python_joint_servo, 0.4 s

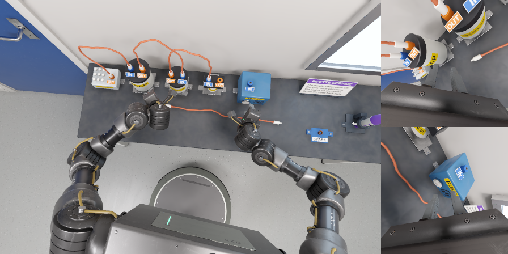R joints 38 26 -82 98 15 -74 -10, 561 -136 130, 71 -6 -71, 68 -20 70, 30. L joints 20 27 -37 107 -44 -95 36, 520 277 158, 52 36 -77, -51 -59 -62, 30. Torso joints 889. Base. Camera 259 53 1186, 16 4 -99, 22 -98 0
right.servo_j([0.659, 0.456, -1.436, 1.704, 0.266, -1.287, -0.167])
right.gripper.move(0.030)
left.servo_j([0.350, 0.475, -0.643, 1.868, -0.769, -1.658, 0.623])
left.gripper.move(0.030)
torso.move(0.889)
base.move(0.000, 0.000, 0.000)

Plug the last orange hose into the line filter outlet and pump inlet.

right.servo_j([0.649, 0.422, -1.352, 1.555, 0.075, -1.539, -0.375])
left.servo_j([0.474, 0.300, -0.785, 1.524, -0.893, -1.737, 0.378])
